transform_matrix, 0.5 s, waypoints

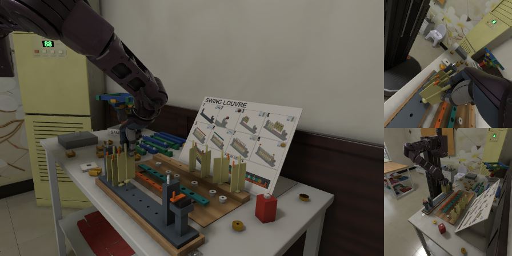R 330 -329 920, 2 3 -100, -2 100 3, 0, tips 13 34 105, 19 46 105, 5 45 105, -8 35 47, -18 35 43. Base. Camera 34 -905 1143, 66 71 -23, 74 -68 2
matrix: -1.000 -0.022 0.017 0.330 -0.022 0.999 0.029 -0.329 -0.018 0.029 -0.999 0.920; gripper: 0.000; thumb: 0.013 0.034 0.105; index: 0.019 0.046 0.105; middle: 0.005 0.045 0.105; ring: -0.008 0.035 0.047; little: -0.018 0.035 0.043
base: 0.000 0.000 0.000

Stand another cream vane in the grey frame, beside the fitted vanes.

matrix: -1.000 -0.026 0.015 0.330 -0.026 0.999 0.028 -0.328 -0.016 0.028 -0.999 0.907; thumb: 0.015 0.049 0.099; index: 0.018 0.038 0.102; middle: 0.005 0.038 0.102; little: -0.018 0.034 0.043
